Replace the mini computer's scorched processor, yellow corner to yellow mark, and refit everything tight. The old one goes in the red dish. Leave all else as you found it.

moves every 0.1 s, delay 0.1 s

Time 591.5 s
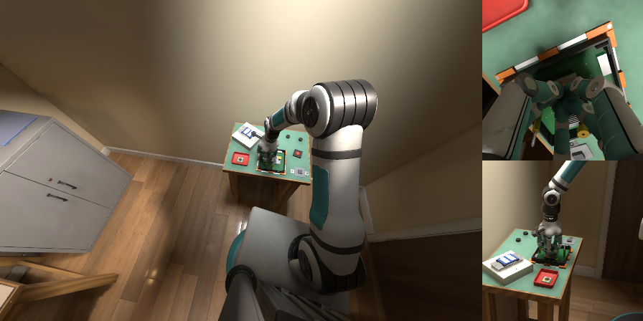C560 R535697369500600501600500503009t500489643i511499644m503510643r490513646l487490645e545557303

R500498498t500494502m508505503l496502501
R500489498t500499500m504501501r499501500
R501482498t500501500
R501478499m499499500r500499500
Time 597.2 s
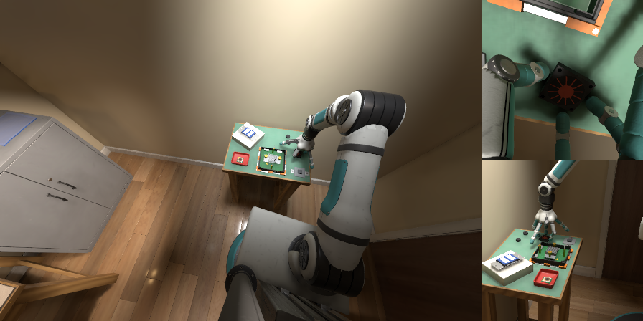C560 R586707378500600500574500568059t500462647i613463629m522530646r478530646l388464629e570568311

R501501499
hold
Rt500504500m498498500r501498500
Rt500506500m497496500r502496500
hold
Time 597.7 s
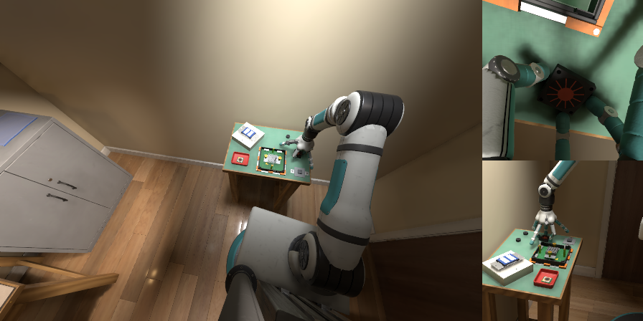C560 R587708378500600500574500568056t500464647i613463629m521529646r479529646l388464629e570569311

Rt500506500m497496500r503496500
Rt500501500m501500500r503497500
Rt500502499m500499500r501500500
Rt500505498i498501501m498496499r502498499l502500502
Rt500506497i496502504m496495498l504501504
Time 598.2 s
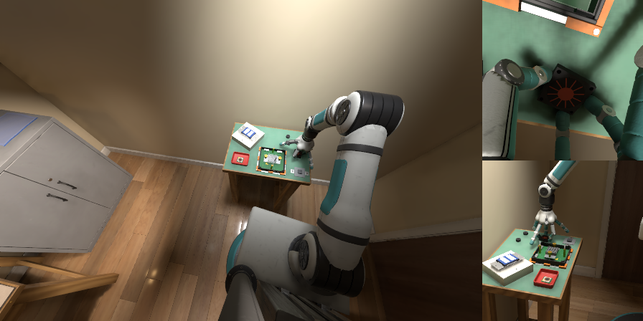C560 R587707378500600500574500568051t500467647i613463629m520528647r481526647l388464629e571569311

Rt500506498i494502505r502497499l506502505
Ri494502505l506502505
Ri494502505l506502505
Ri494502505l506502505
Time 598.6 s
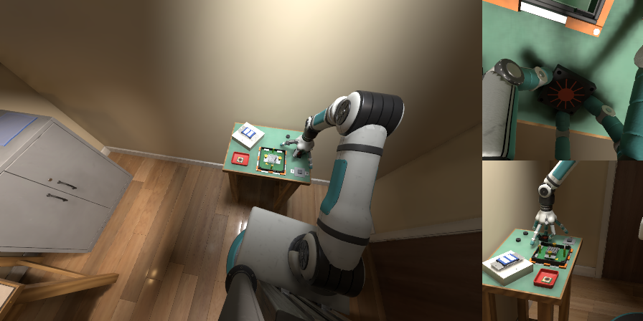C560 R587708378500600500574500568050t500469647i608465634m520528647r481526647l393465634e570569311

Ri494502505l506502504
R500497499
R500492499i499500501
R496486498500499500500i502499499l503501502
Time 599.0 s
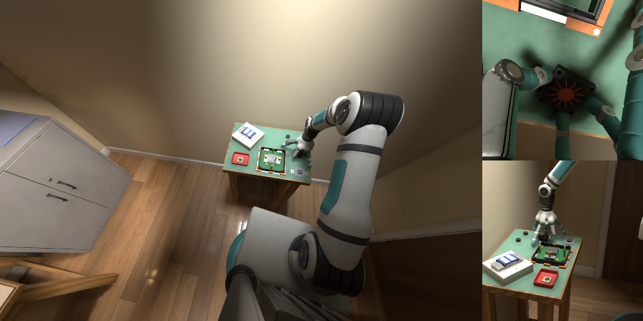C560 R586707378500600500574500568049t500469647i602467639m520528647r481526647l400468639e570568311

R489480496500498500500
R477477492500496500500
R464478488500493500500
R455481485500491500500
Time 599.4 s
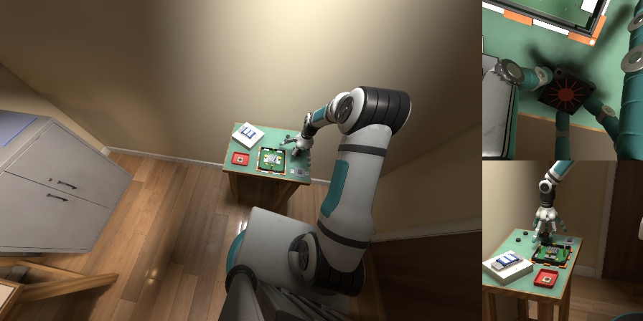C560 R581700376501600500572500570049t500469647i602467639m520528647r481526647l402468641e567563308

R452483484500491500500
R452485485500491500500
R452486485500491501500
R457491486499492501500
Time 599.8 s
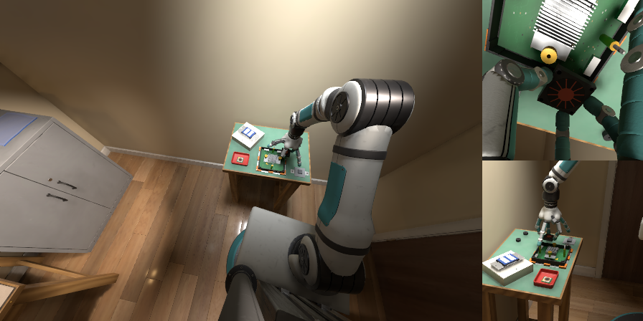C560 R562693370501600500562499579049t500469647i602467639m520528647r481526647l403468641e557554302

R466498488499495500500
R478507492500497500500
R490513496
R498513498
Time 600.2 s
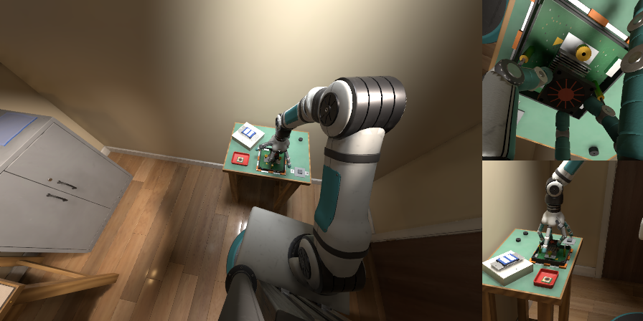C560 R547692366501600500555499584049t500469647i602467639m520528647r481526647l403468641e550552299

hold
hold
hold
hold
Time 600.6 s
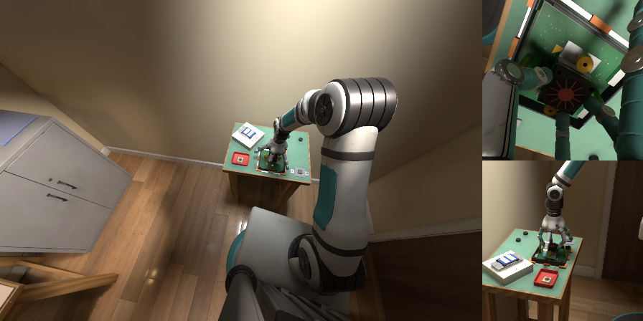C560 R546696365501600500555499584049t500469647i602467639m520528647r481526647l403468641e550554301

R501500499
R501502499
R501503499
R501504499501500499500
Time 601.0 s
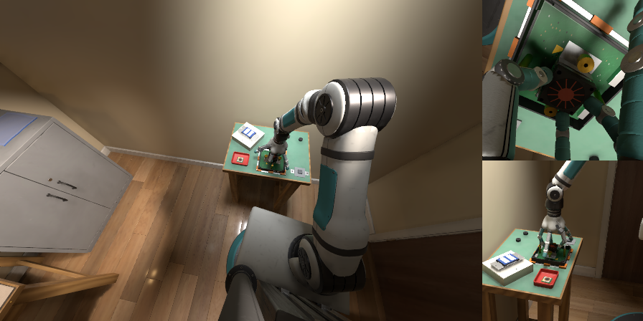C560 R546697365501600500555499584049t500469647i602467639m520528647r481526647l403468641e550554301

R501504499
R500503499
R500502499t500504499i503499498r503497498
hold
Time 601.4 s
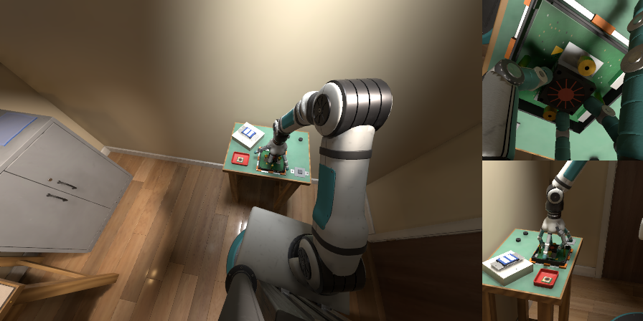C560 R546698366502600501555498584049t500469647i602467639m520528647r481526647l403468641e549555302

hold
Rt500503499i501500499m497496499r502498499
Rt500501500i499500501m499499500r501499500
Rt500499500m500501500r500501500
hold
Rt500499500m501501500r499501500
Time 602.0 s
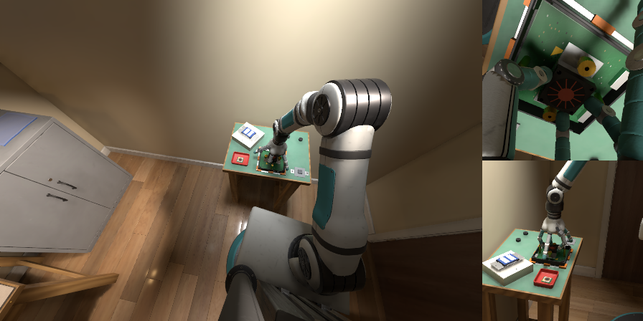C560 R546699366502600501555498584052t500467647i603466638m520529647r481527646l403468641e549555302

Rt500499500r499501500
Rt500497500m502503500r498503500
Rt500496500m502503500r498503500
Rt500496500i503499498m502502500l495498497
R501499499i506498495m500500499l490497493
R501498499l488496491
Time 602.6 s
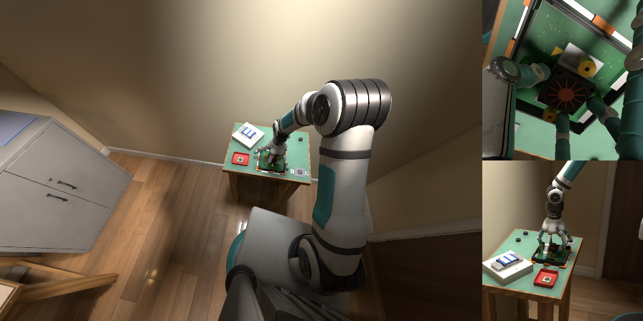C560 R546699365502600501555498584058t500464647i603466638m522531647r479529646l403468641e549555302

R501494499l490497492
R501489499i504499497l493498494
R500482499i504499497
R500478498i504499496l498499498
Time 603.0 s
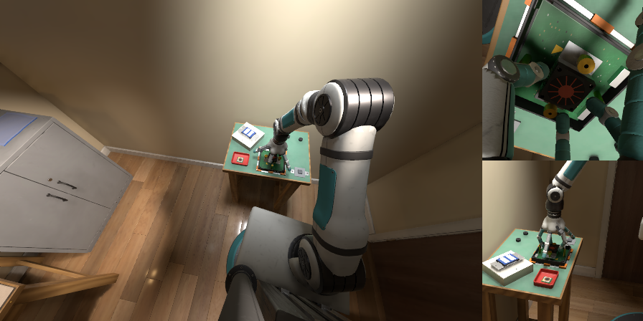C560 R546697365502600501555498584059t500462647i607465634m522531646r478530646l390464631e549554301

R500479498i504499496
R501484499
R501491500i502499498l499500499
Ri502499498
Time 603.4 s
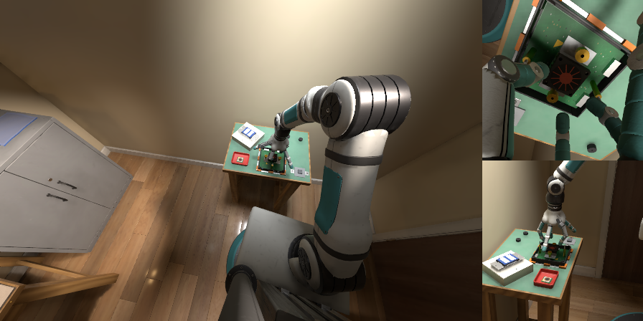C560 R546689366502600501555498584059t500462647i609465633m522531646r478530646l388464630e550550297

hold
Ri504499496
hold
Rt500493502i500501500m505506503r495506503l504501504
Rt500477504i491503506m514519505r485520505l512504510
Rt500461502i483506511m524532503r475534502l521507515
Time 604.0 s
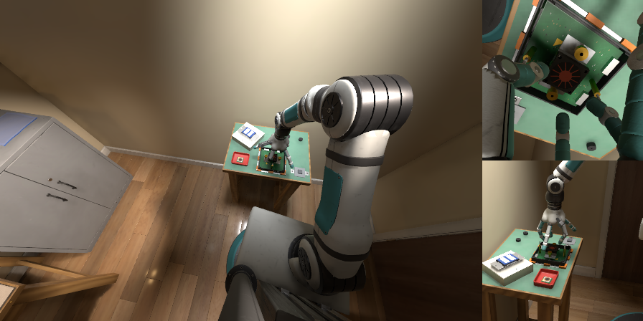C560 R546688366502600501555498584062t500461648i609465633m523532647r478531647l387464629e550550296

Rt500457498i481506511m526535498r474536498l524507515
Rt500470496i487504506m519526495r482525495l517505509
Rt500484496i495501501r491513496
Ri500500498
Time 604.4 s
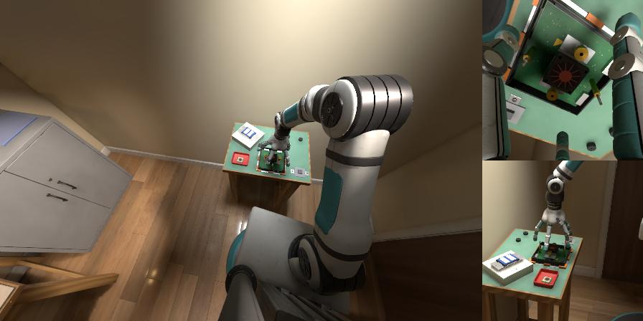C560 R546688366502600501555498584153t500415649i585473649m549568649r450568649l411471645e550550296

Ri503499497
hold
R500498500t500505500i501500498m499498500r501499500l502501500
R495494505500497500500t500509500i497501499m497495500r503496500l505502500
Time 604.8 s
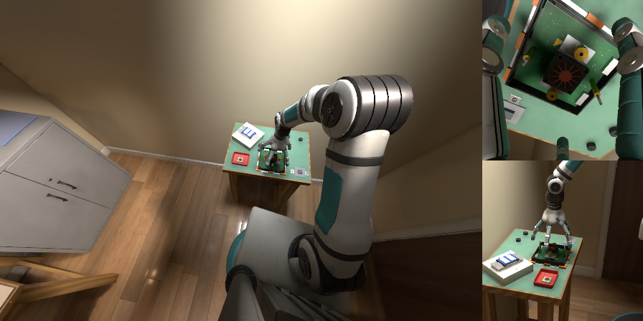C560 R546688366502600501555498584158t500410646i584473648m553573646r447573647l414472647e550550296

R489491513500492500500t500511500i493502499m495493500r505493499l508503500
R481492524499479501500t500510500i491503500m494492500r506492500l510503500
R475494533499465501500t500508500i490503500m494492500r506492500l510503500
R470496539500456500500t500506500i490503500m493491500r506492500l510503500
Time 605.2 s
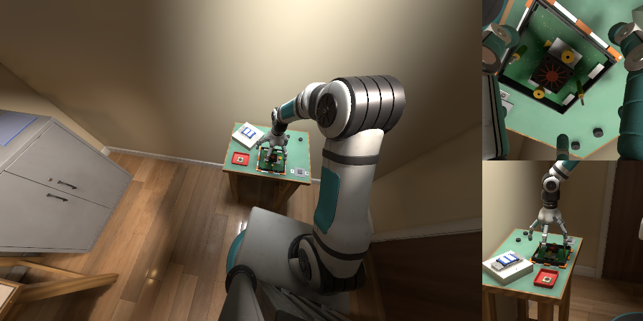C560 R541686372501600500541499591145t500421647i577475647m548565647r453566647l423475647e548552299

R468496541500453500500t500504500i491503500m497496500r505492500l504501500
R467496542500451501500t500504500i497501500m497496500r502497500l504501500
R467497542500452501500t500501500m499499500l501500500
R469498540500455501500t500501501i491503501m493491501r505493501l511504501
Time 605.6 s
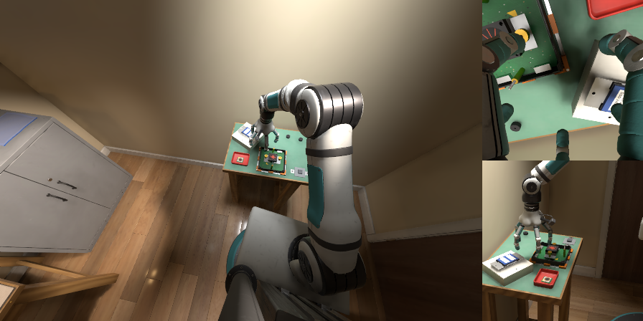C560 R528684389501600500475500597127t500428647i567478647m543558647r458557647l431477647e542562307

R472499535500461501500t500497500i500500499m499499500r500500499l501500500
R479502527501474501500t500501500i499500500r501499500l502501500
R486505517501487501500t500504500i497501500m498497500r502497500l504501500
R493504508501495500500t500513500i484505500m490486500r510486500l517506500
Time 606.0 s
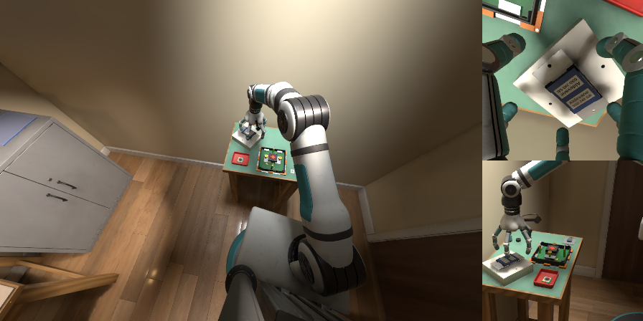C560 R516685404500600499428501569123t500428647i565479647m540555647r460555647l435479647e536575315

Rt500502500i501500500m501501500r499501500l499500500
Rt500498499l494498499
Ri509497499r494508499l490497499
hold
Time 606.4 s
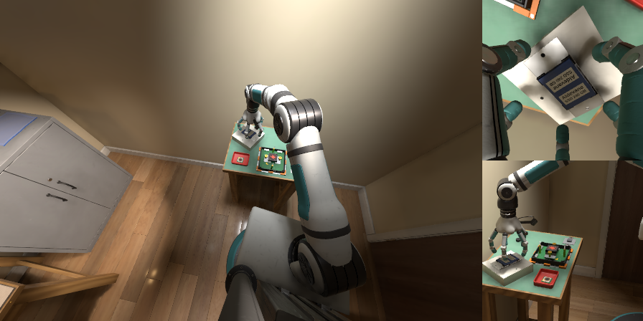C560 R514686406500600500425500566110t500435647i559481647m536549647r464550647l442481648e535578317

R501505499
R501512499500500501500
R501518499
R501518499
